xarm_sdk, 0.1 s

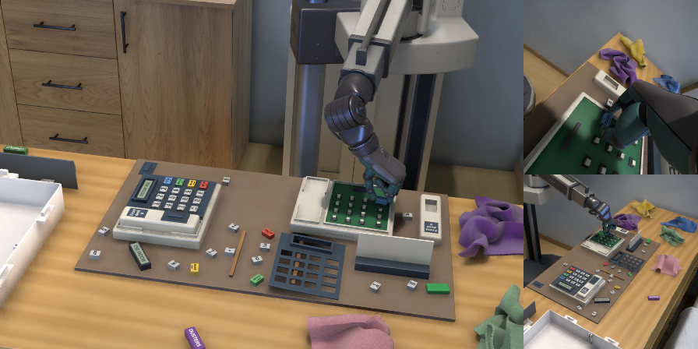R 567 -137 58, -4 -5 -100, 32 94 -6, 5, tips 15 29 121, 15 66 123, 7 32 71, -8 28 64, -17 31 56. Base. Camera 1940 -592 1025, -83 11 -54, 11 99 3
arm.set_servo_cartesian([566.8, -137.3, 57.6, -176.7, -1.2, 161.1])
arm.set_gripper_position(44)
arm.move_thumb(15.1, 28.9, 121.4)
arm.move_index(15.3, 65.6, 122.7)
arm.move_middle(7.3, 31.9, 70.8)
arm.move_ring(-7.6, 28.4, 64.4)
arm.move_little(-16.5, 31.4, 56.3)
base.move(0.0, 0.0, 0.0)

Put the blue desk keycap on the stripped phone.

arm.set_servo_cartesian([566.8, -137.4, 57.2, -176.7, -1.2, 161.1])
arm.set_gripper_position(52)
arm.move_thumb(15.0, 28.2, 121.3)
arm.move_index(15.3, 66.5, 122.6)
arm.move_middle(7.2, 31.8, 70.5)
arm.move_ring(-8.0, 28.9, 64.4)
arm.move_little(-15.9, 31.5, 56.8)
